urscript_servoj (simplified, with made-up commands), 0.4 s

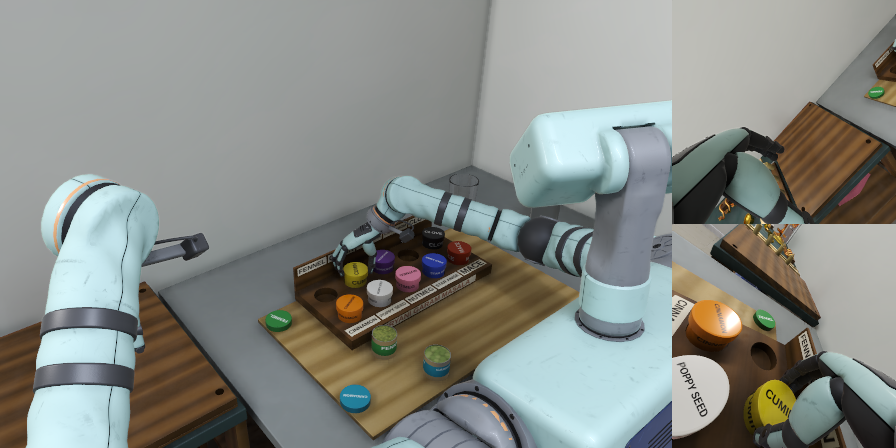R joints 64 33 -37 64 96 -78 -7, 629 -120 67, 0 0 -100, 55 84 0, 47, tips 13 10 105, 18 69 105, 3 70 105. L joints -4 100 52 110 135 -112 63, 373 419 384, 0 0 -100, -100 0 0, 81, tips 13 10 103, 18 -89 104, 3 -90 105. Torso joints 256. Base. Camera -175 517 810, 69 -50 -52, -60 -80 -2
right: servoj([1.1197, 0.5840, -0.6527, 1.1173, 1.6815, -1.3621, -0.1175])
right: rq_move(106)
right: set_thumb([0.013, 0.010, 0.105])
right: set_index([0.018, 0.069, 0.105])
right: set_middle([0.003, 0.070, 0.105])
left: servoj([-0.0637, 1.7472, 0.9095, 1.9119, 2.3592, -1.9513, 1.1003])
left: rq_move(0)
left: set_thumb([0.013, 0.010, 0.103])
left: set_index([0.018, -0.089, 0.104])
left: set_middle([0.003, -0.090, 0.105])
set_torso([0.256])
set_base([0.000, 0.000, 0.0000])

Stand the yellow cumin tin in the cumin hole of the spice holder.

right: servoj([1.1208, 0.5840, -0.6530, 1.1157, 1.6809, -1.3629, -0.1178])
right: rq_move(87)
right: set_thumb([0.013, 0.007, 0.105])
right: set_index([0.018, 0.072, 0.105])
right: set_middle([0.003, 0.074, 0.105])
left: servoj([-0.0637, 1.7485, 0.9082, 1.9111, 2.3588, -1.9496, 1.0994])
set_base([0.000, 0.000, 0.0001])
